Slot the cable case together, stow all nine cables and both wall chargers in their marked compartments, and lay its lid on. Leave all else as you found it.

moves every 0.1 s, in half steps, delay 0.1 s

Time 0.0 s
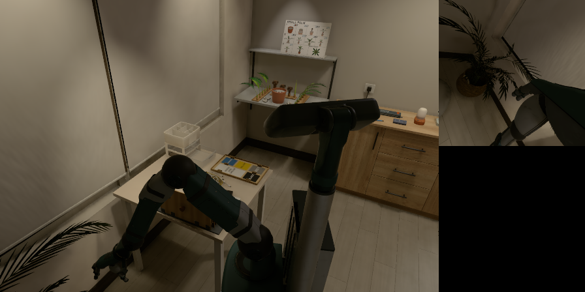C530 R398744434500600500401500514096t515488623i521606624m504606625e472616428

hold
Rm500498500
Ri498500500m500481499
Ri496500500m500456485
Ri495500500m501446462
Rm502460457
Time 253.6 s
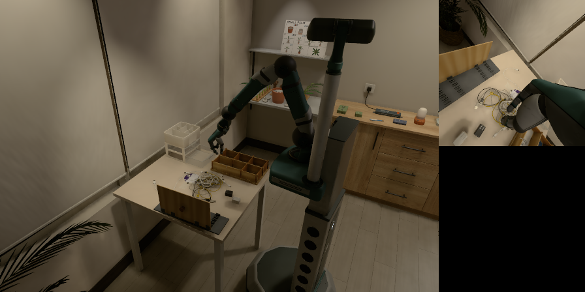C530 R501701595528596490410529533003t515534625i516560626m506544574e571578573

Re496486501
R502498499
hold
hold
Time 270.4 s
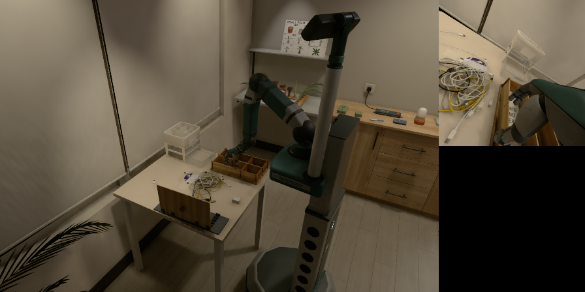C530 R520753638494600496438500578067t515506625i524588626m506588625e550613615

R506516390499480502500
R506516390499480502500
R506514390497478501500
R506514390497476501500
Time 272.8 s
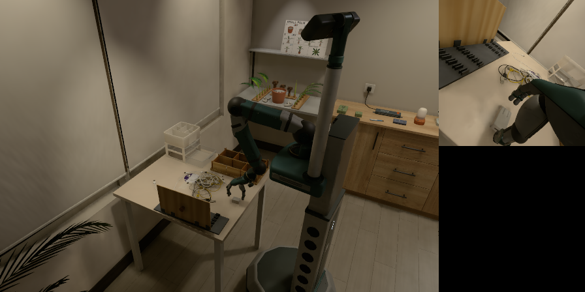C530 R525771583495599490411500546067t515506625i524588626m506588625e523637589

R501534498
R500522500
hold
hold
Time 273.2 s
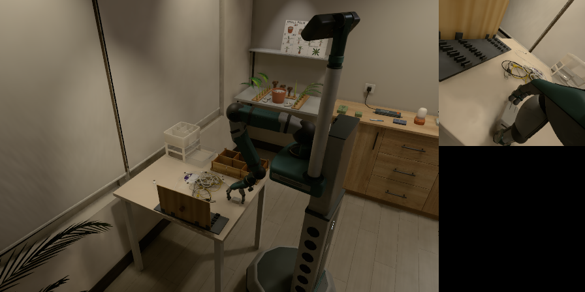C530 R525776583495599490411500546067t515506625i524588626m506588625e522642590

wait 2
Rt500504500i500495500m500495500
hold
Rt500504500i500495500m500495500
Rt500504500i500495500m500495500
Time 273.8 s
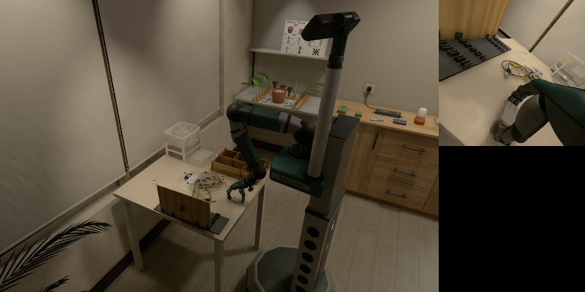C530 R525776583495599490411500546060t515509625i524583626m506584625e522642590

Rt500504500i500495500m500495500
Rt500504500i500495500m500495500
Rt500504500i500495500m500495500
Rt500504500i500495500m500495500
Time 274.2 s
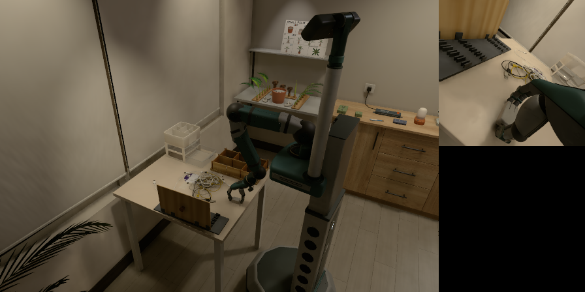C530 R525776583495599490411500546049t515513625i524577626m506578625e522642590

Rt500504500i500494500m500495500
Rt500504500i500494500m500495500
Rt499500500i500497500m500495500
Rt500505499m500499499
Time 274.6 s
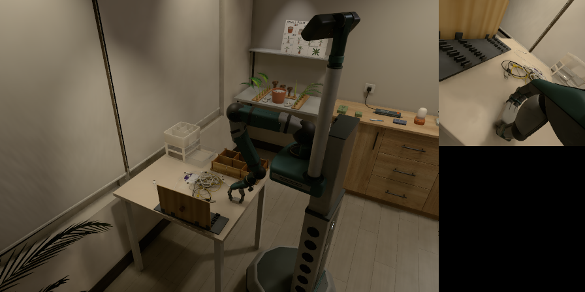C530 R525776583495599490411500546041t515516625i524572626m506573626e522642590

Rt501514498i499495499m500496499
Rt502521496i499492498m500493497
Rt502521496i499490497m500491497
Rt502521496i499488497m499489497
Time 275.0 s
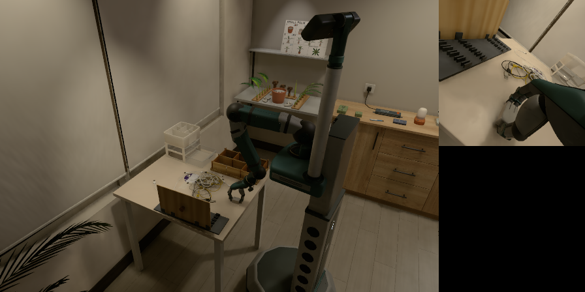C530 R525776583495599490411500546039t515518624i524572626m507572625e522642590

hold
hold
hold
R500462500
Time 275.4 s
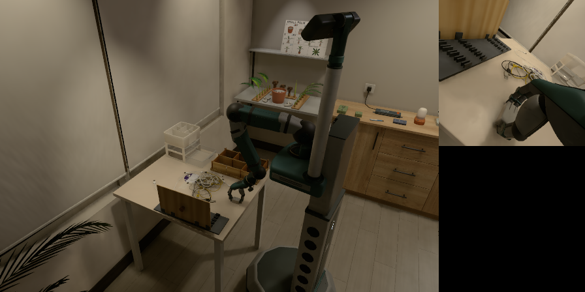C530 R525776583495599490411500546039t515518624i524571625m506571625e522642590

R500424500
R499402502
R499404509501502498500
R496414535498510492500
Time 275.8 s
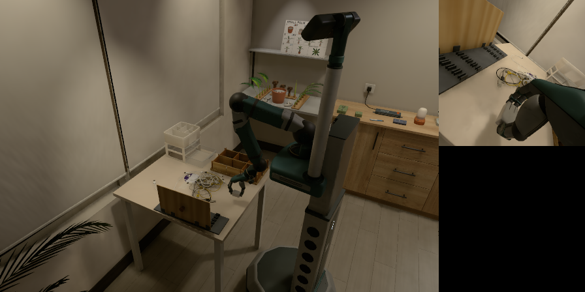C530 R525758584495599491412500547039t515518624i524571625m506571625e527623589

R494428566497518489500
R493456595500524496500
R494482614507526504500
R493498623509528505500
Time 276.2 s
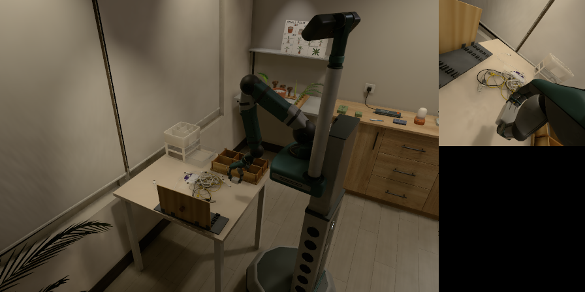C530 R523748601497600492420502560039t516518624i524571625m506571625e540608597

R496500627506526501500
R495500629505524499500
R495502629504522498500
R495502629504520498500
